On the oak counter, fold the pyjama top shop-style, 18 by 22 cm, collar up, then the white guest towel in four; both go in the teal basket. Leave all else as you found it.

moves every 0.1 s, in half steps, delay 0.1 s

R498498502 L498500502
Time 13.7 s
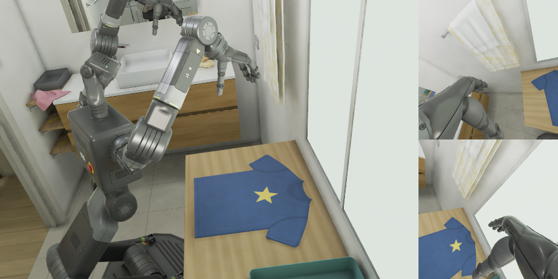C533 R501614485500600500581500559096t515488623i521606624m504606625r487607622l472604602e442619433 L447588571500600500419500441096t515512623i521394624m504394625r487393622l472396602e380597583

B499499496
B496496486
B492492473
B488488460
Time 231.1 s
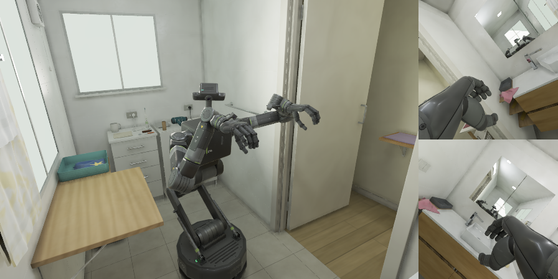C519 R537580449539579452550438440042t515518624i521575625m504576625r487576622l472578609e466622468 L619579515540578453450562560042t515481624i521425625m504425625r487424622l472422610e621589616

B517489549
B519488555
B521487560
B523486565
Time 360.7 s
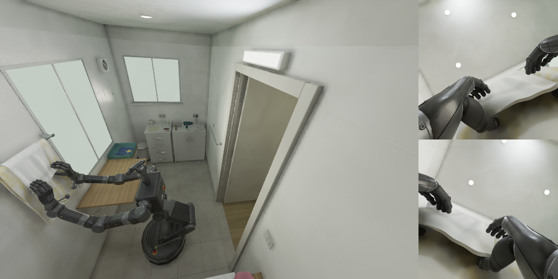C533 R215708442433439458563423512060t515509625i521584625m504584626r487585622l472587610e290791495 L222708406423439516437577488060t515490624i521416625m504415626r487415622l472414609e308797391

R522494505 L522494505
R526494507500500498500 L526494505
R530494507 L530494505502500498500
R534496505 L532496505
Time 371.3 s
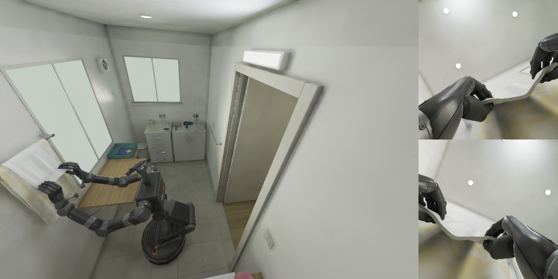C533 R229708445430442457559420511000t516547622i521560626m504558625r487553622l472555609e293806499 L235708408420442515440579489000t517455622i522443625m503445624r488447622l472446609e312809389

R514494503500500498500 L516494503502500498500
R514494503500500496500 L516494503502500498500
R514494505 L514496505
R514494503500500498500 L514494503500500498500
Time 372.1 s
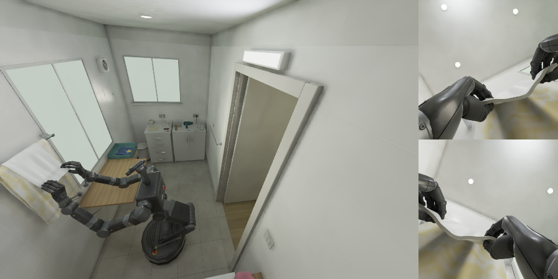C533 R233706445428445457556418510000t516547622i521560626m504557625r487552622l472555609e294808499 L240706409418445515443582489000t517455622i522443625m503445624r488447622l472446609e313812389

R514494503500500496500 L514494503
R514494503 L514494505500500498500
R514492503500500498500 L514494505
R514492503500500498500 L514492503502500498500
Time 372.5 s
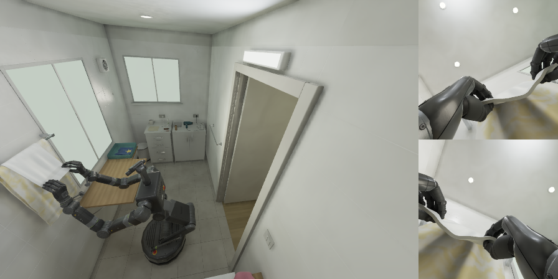C533 R236706446427447457555417510000t516547622i521560626m504557625r487552622l472555609e295810498 L242706410417446515445583489000t517455622i522443625m503445624r488447622l472446609e314813388

R514492503500500498500 L514492503502500498500
R514494505500500498500 L514492503500500496500
R514494505502500496500 L514492503
R514492503 L514492503500500498500
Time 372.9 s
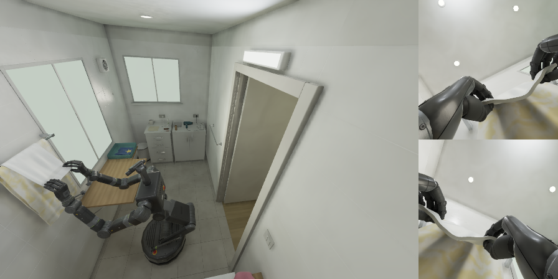C533 R238704446426448457553416510000t516547622i521560626m504557625r487552622l472555609e296810497 L245705410416448514447584490000t517455622i522443625m503445624r488447622l472446609e314813388

R514492503500500498500 L514492503500502498500
R514492505500500498500 L514494503
R514492503500500498500 L514494503500500498500
R514492503500500498500 L514494505
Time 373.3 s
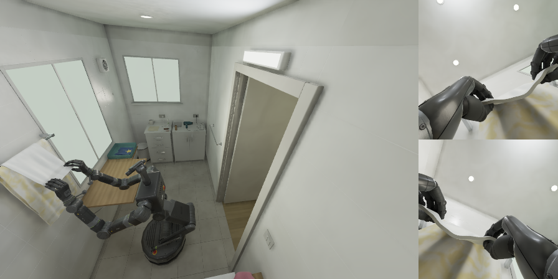C533 R240704447425450456551415509000t516547622i521560626m504557625r487552622l472555609e296811496 L247704410415449515448585490000t516455622i522443625m503445624r488447622l472446609e314813387

R514492503500500498500 L514492505502500496500
R514492503500500496500 L514492503
R514492503 L514492503500500498500
R514492503500500498500 L514492503500498498500
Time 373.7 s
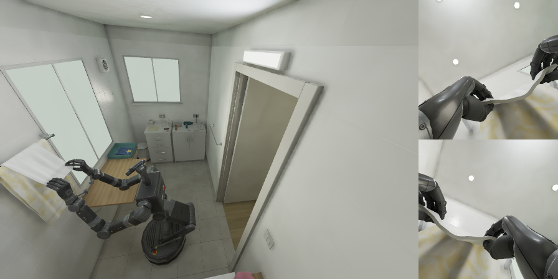C533 R242702447424452456550414509000t516547622i521560626m504557625r487552622l472555609e297812495 L249703411414451514450586491000t516455622i522443625m503445624r488447622l472446609e315813387

R514492503500500498500 L516490503500500498500
R514492505500500498500 L514490503500500496500
R514492503500500496500 L514492503
R514490503 L514492505500500498500
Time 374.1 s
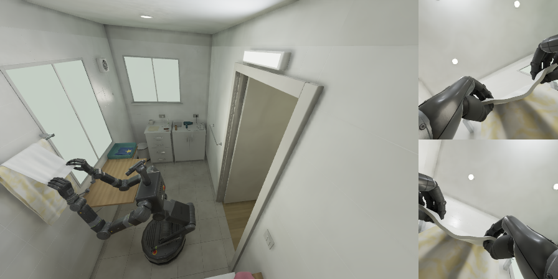C533 R245701447423453456548413509000t516547622i521560626m504557625r487552622l472555609e297812493 L251701411413453514452587491000t516455622i522443625m503445624r488447622l472446609e315813386

R512492502502500498500 L514492505500500498500
R512492504502500498500 L514492503500500498500
R512492504 L512492502500500498500m501506498
R514490505500500498500 L512490502502500496500
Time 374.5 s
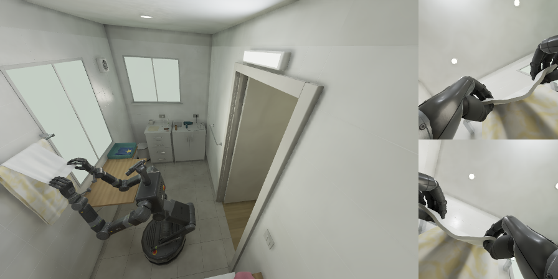C533 R247700448422455456546412508000t516547622i521560626m504557624r487552622l472555609e297812492 L254700412412455514453588491000t516455622i522443625m503445624r488447622l472446609e314813386

R514490503500500496500 L514490503
R514490503 L514490503500500498500r500501500
R512490502500500498500 L512492502500500498500
R512490502500500498500 L514490503500500498500
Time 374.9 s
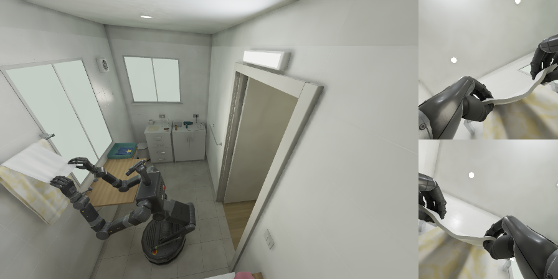C533 R249699448421457456544411508000t516547622i521560626m504557624r487552622l472555609e298812490 L256699412411456514455589492000t517455622i522443625m504445624r488447622l472446609e314812386

R514490505500500498500 L514490505500500498500
R514490505500500496500 L514490505500500498500
R514490503 L512490502500500496500
R512490502500500498500 L514490503
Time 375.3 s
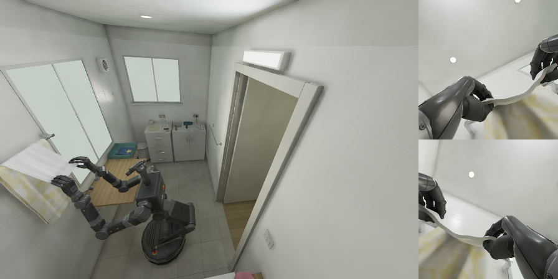C533 R251697449420459456542410508000t516547622i521560626m504557624r487552622l472555609e298811488 L258697412410458513457590492000t517455622i522443625m504445624r488448622l472446609e314811385

R512490502500500498500e496494502 L514490503500500498500
R512490502 L512492504502500498500
R512490504500500498500 L512490504502500496500
R512490504500500496500 L512490502
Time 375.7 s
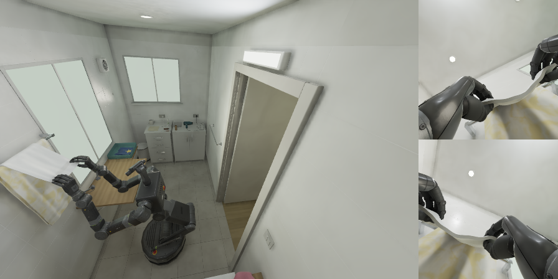C533 R253695449420460455541409508000t516547622i521560626m504557624r487552622l472555609e298810488 L260696413409460513458591492000t517455622i522443625m504445624r488448622l472446609e313810385

R514490503 L514490503500500498500
R512490500502500498500 L512490502500500498500
R512490502502500498500 L512488502500500498500
R512490504500500496500e496492502 L512490502500500496500
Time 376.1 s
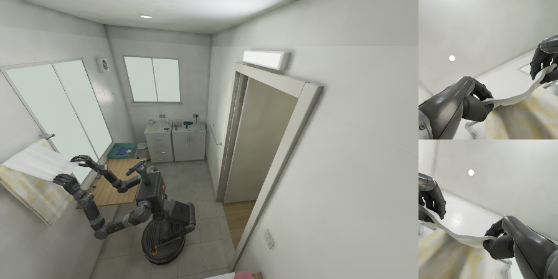C533 R255694449419462455539408507000t516547622i521560626m504557624r487552622l472555609e298809486 L262694413409461513460592493000t517455622i522443625m504445624r488448622l472446609e312808385

R512490504 L512490504
R512490502500500498500 L512490504500500498500
R512490502500500498500 L512490504500500498500
R512490502500500496500e496492504 L512490502
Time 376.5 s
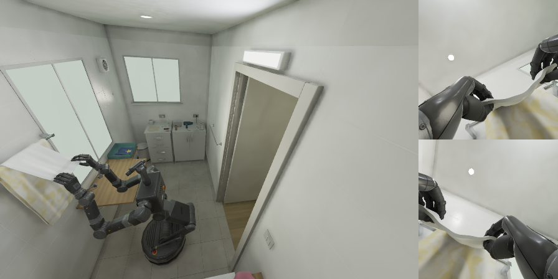C533 R257692450418464455537407507000t516547622i521560626m504557624r487552622l472555609e297807486 L263693414408463513462592493000t517455622i522443625m504445624r488448622l472446609e312806385

R512488504e494490508 L512488502500500498500
R512488504502500498500 L512490502500500496500
R512492502 L512492502
R508496502500500498500 L508494502
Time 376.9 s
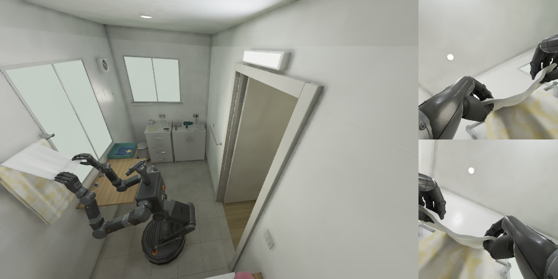C533 R258690450418466455535407507000t516547622i521560626m504557624r487552622l472555609e296805487 L265691414407465513464593493000t517455622i522443625m504445624r488448622l472446609e311804384

Rm501493497
hold
hold
hold
hold
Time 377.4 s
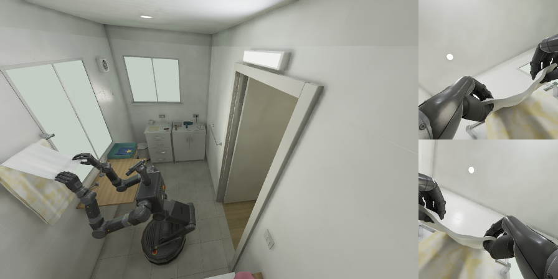C533 R259690450417466455534406507000t516547622i521560626m504557624r487552622l472555609e296805486 L266690414407466513465593493000t517455622i522443625m504445624r488448622l472446609e311804384

R504496500 L504496502
R508492500500500498500 L508492502500500498500
R510488502e494488508 L510490502502500496500e498486490
R512488504500500498500e492486512 L512488502502500496500
R512488504502500496500e492488510 L512488502500500496500
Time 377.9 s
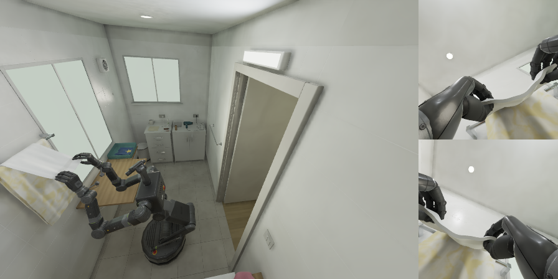C533 R260689450417467455533406506000t516547622i521560626m504557624r487552622l472555609e296804486 L267689414406467513466594494000t517455622i522443625m504445624r488448622l472446609e311802383

R512488504e492486506 L512488502500500496500e498484488
R512488502500500496500e494486506 L512488502e499484486
R512488502 L512488502500500496500e498484488
R512488502500500496500 L512488504500500496500e498484490
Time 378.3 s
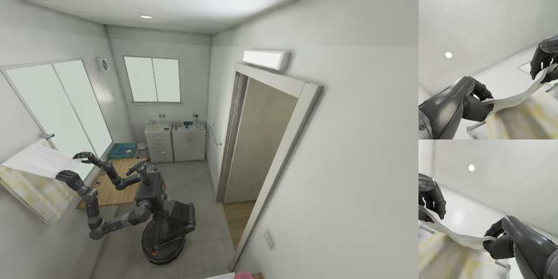C533 R262687450416470455531405506000t516547622i521560626m504557624r487552622l472555609e294801488 L268687414406469512469595494000t517455622i522443625m504445624r488448622l472446609e310799381

R512488502e494486506 L512488504500500496500e498484492
R512490502502500496500 L512490504e498486492
R510490504 L512488502502500496500e498484490
R510488504500500496500e494486504 L510488502e498484490
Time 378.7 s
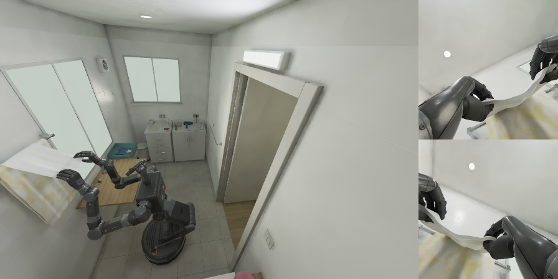C533 R263685451415473454528404505000t516547622i521560626m504557624r487552622l472555609e293798489 L270686415405472512471596494000t517455622i522443625m504445624r488448622l472446609e310795379

R512488502500500496500e494484506 L510488502500500496500
R512488502500500496500e494484506 L510488502500500496500
R510488504e496486506 L512488502500500496500
R512488504500500498500e496486504 L512488504e500482490
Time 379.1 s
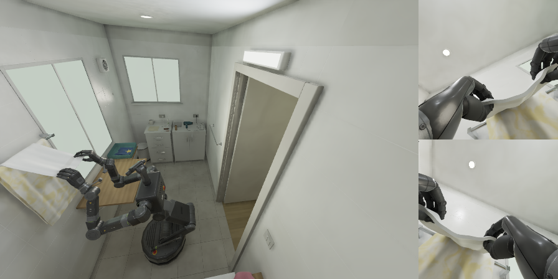C533 R265684451415475454526403505000t516547622i521560626m504557624r487552622l472555609e292795490 L271684415404475512474596495000t517455622i522443625m504445624r488448622l472446609e309792377

R512488502500500496500e496484504 L512488504500500496500e500482488
R512488502 L512490502e500482490
R512488502502500496500 L512488502502500496500e500482492
R512488502502500496500 L510488502e500482492
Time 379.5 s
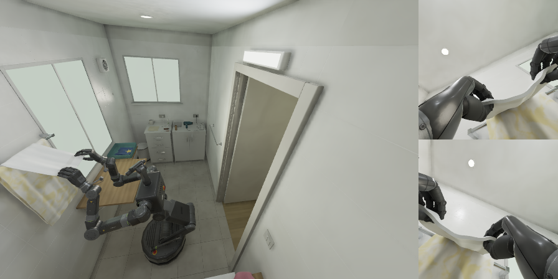C533 R266682451414477454524403505000t516547622i521560626m504557624r487552622l472555609e291792490 L273682415403477512476597496000t517455622i522443625m504445624r488448622l472446609e309788376

R512488504500500496500e496484508 L512486502500500496500
R510490504500500496500e496484510 L512490502500500496500
R512488504e496484510 L512488504500500496500e500482494
R510490502500500496500e496484506 L512488504e500482492
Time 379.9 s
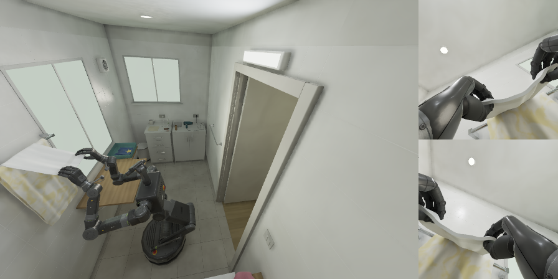C533 R268680452413480454521402504000t516547622i521560626m504557624r487552622l472555609e290788492 L275680415403480512479598496000t517455622i522443625m504445624r488448622l472446609e309784374

R512488502500500496500e496482506 L512488502500500496500e502480490
R512488502e498482504 L512488502e502482492
R512488502500500498500e498482506 L512488502502500496500e502482494
R512488502502500496500 L510490502e500484498
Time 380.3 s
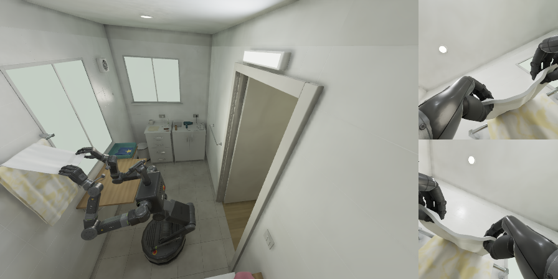C533 R270678452413482454518402504000t516547622i521560626m504557624r487552622l472555609e289784493 L277678416402482512482598497000t517455622i522443625m504445624r488448622l472446609e310779373

R512488504502500496500 L512488504500500496500e500482498
R510490504500500496500 L512488504500500496500e500482500
R512488504500500496500e498482506 L512488502500500496500e500484504
R512488502e498480512 L510488502e500486502
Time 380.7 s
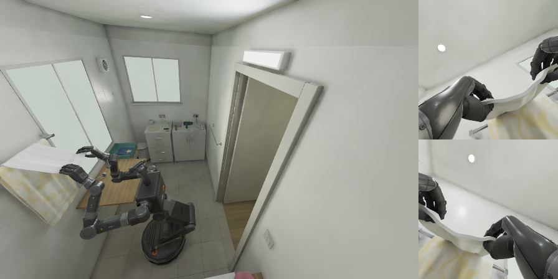C533 R271676452413485454515401503000t516547622i521560626m504557624r487552622l472555609e289780493 L278676416402485512484599497000t517455622i522443625m504445624r488448622l472446609e310776372

R510488502500500496500e498480510 L510488504500500496500e500482498
R510490502e498482506 L512488504e504480494
R512490502500500496500e498482506 L512488502500500496500e504480494
R512488502e500480506 L512488502e504482494
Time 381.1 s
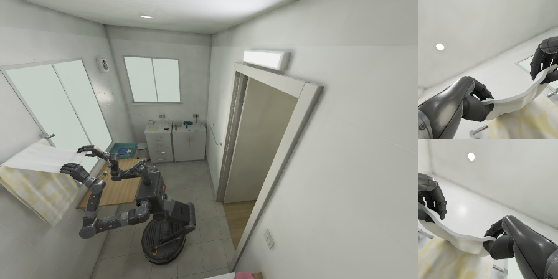C533 R273674453412487454513401503000t516547622i521560626m504557624r487552622l472555609e288776495 L280674417402487512487599498000t517455622i522443625m504445624r488448622l472446609e310772372

R512488504502500496500e500480506 L512488502502500496500
R510488504e500480508 L510490502
R510488504500500496500e500478508 L510488502500500496500
R510490502500500496500e500482506 L512488502500500496500
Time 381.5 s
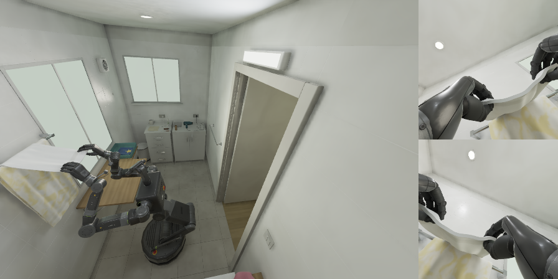C533 R275672453412490454511401502000t516547622i521560626m504557624r487552622l472555609e288772496 L281672417401490512490599499000t517455622i522443625m504445624r488448622l472446609e310768372

R512488502e500482508 L512488502
R512488502502500496500e500480508 L512488504500500496500
R512490502e500482510 L512488504500500496500
R514488505500500496500e502478508 L512488502500500496500
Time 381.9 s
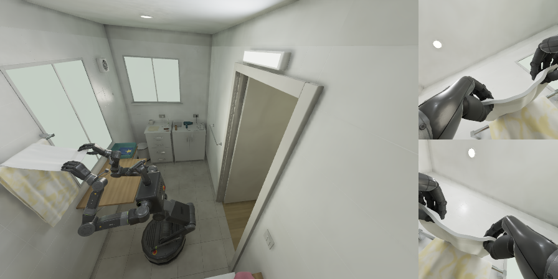C533 R276670453412493454508400501000t516547622i521560626m504557624r487552622l472555609e288768498 L283670417401493511493600499000t517455622i522443625m504445624r488448622l472446609e310765372

R512488502e502480508 L512490502
R512488502500500496500e502480506 L512490502500500496500
R510490502e502482508 L512488504502500496500
R512488504500500496500e502482508 L512486504502500496500
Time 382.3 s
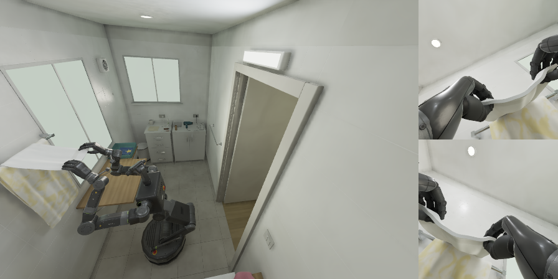C533 R278669453411495454505400501000t516547622i521560626m504557624r487552622l472555609e289764500 L285669417401495512495600499000t517455622i522443625m504445624r488448622l472446609e311761373

R510488504e502482512 L512488504
R512488502502500496500e501480514 L512488502500500496500
R512488502e504478510 L510490500
R512488502500500496500e504478510 L510488502500500496500
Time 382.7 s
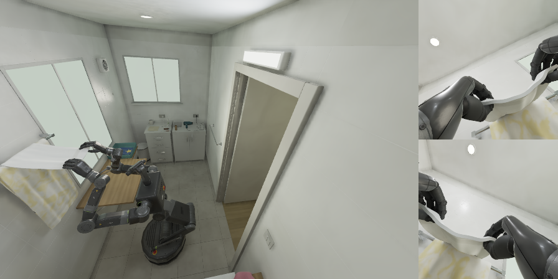C533 R280667454411498454502400500000t516547622i521560626m504557624r487552622l472555609e289759502 L287667418401498512498600500000t517455622i522443625m504445624r488448622l472446609e311757374

R510490502e503480514 L510488502
R508490502500500498500 L512490502500500498500
hold
L504496500
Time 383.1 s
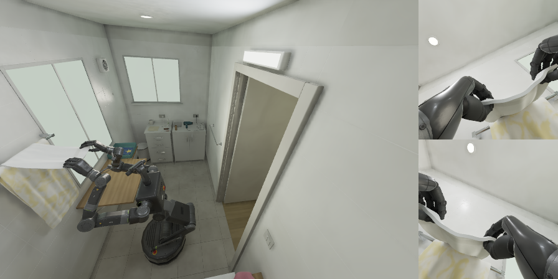C533 R281665454411499454501400500000t516547622i521560626m504557624r487552622l472555609e290755504 L288665418401500512500600500000t517455622i522443625m504445624r488448622l472446609e312754375

hold
hold
hold
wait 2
R492488500e501490516 L490488500
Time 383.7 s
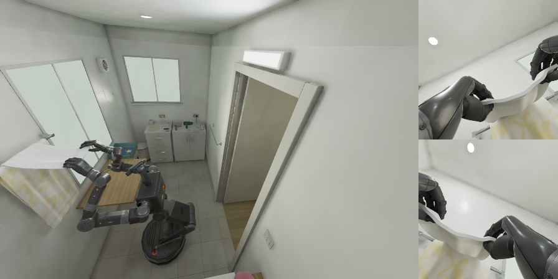C533 R281665454411500454501400500000t516547622i521560626m504557624r487552622l472555609e290755504 L288665418401500512500600500000t517455622i522443625m504445624r488448622l472446609e312754375

R478478495500500504500e501488532 L476478497500500504500
R466472495500500506500e503484536 L466472495498500506500e504496492
R460472494500500506500e505484536 L460470494498500506500e506492488
R456468492498500506500e507478536 L456468490500498508500e506492488
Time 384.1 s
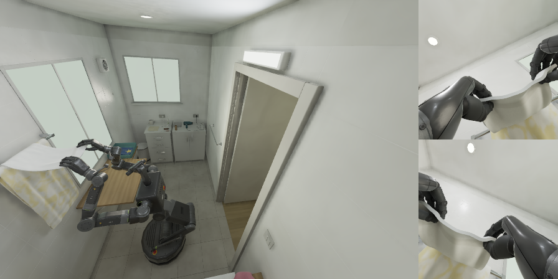C533 R277661453411498454503400500000t516547622i521560626m504557624r487552622l472555609e290752509 L283661417401498512498600499000t517455622i522443625m504445624r488448622l472446609e312753374

R452464492498498508500e507480524 L452464490500500508500e506490492
R448464492498498508500e505486514 L448464490500500510500
R444466490498500510500e506486510 L444464488500500510500
R440466490498500510500e506484502 L440468490498500510500
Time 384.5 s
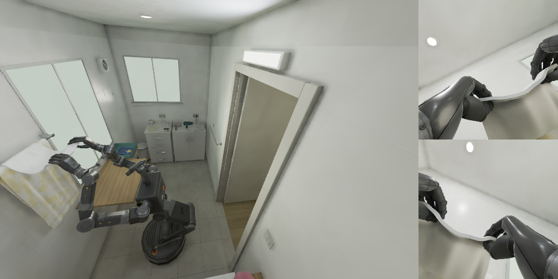C533 R266655451412493454507400501000t516547622i521560626m504557624r487552622l472555609e292748514 L273654415401493511493600499000t517455622i522443625m504445624r488448622l472446609e314751373

R438466488498500510500 L438468490498500510500e504490504
R438470488498500510500 L438470490498500512500e506482500
R440472488498500512500 L441470486500500512500e504486506
R442474488498500512500 L443472486500500510500
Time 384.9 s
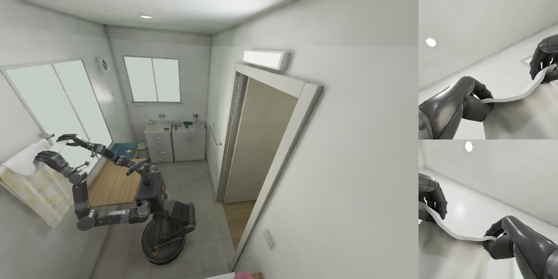C533 R252648449412487454514401502000t516547622i521560626m504557624r487552622l472555609e293745512 L259648413402486511486599497000t517455622i522443625m504445624r488448622l472446609e314749374

R446474490498500510500 L444476490498500510500
R446478492498500508500 L448478492498500510500
R452480492498500508500 L452482492500500510500
R458484492498500508500 L458486492500500508500
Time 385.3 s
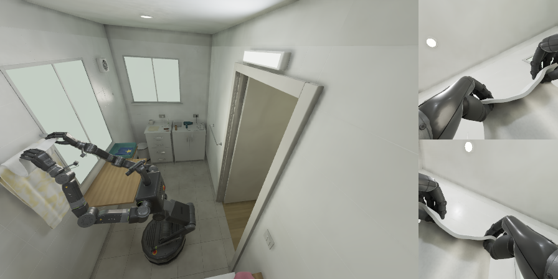C533 R240643447413480454521402503000t516547622i521560626m504557624r487552622l472555609e294742506 L246643410403480511479598496000t517455622i522443625m504445624r488448622l472446609e314745378

R466488493498500508500 L466488493498500506500
R482494497 L482490495
L496496500500500502500
R504496502
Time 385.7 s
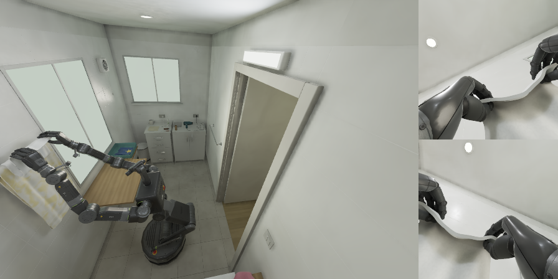C533 R232641445415476454525403504000t516547622i521560626m504557624r487552622l472555609e296740500 L239641409404476512475597495000t517455622i522443625m504445624r488448622l472446609e314742382

hold
hold
hold
hold
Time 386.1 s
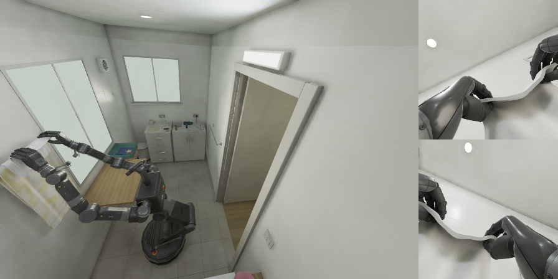C533 R232640445415475454525403505000t516547622i521560626m504557624r487552622l472555609e296740499 L239640409404475512475597495000t517455622i522443625m504445624r488448622l472446609e314742382

hold
L504496500
R508488502e502492498 L508486500e502490504
R510474502e508480492 L510474502e504478510
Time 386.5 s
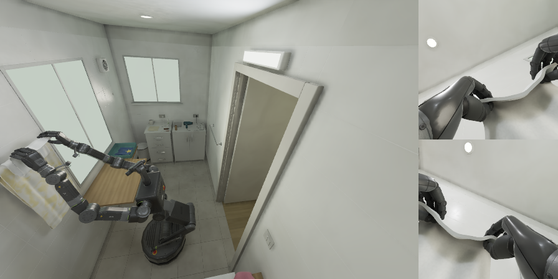C533 R232640445414476454525403505000t516547622i521560626m504557624r487552622l472555609e296740499 L239640409404476512475597495000t517455622i522443625m504445624r488448622l472446609e314742382

R512460502e512466490 L512460504500500502500e508466512
R508454502e516456489 L508454502e509454514
R506444502500500502500e520442489 L506444500e515442515
R502440500e527434487 L502440502e519434517
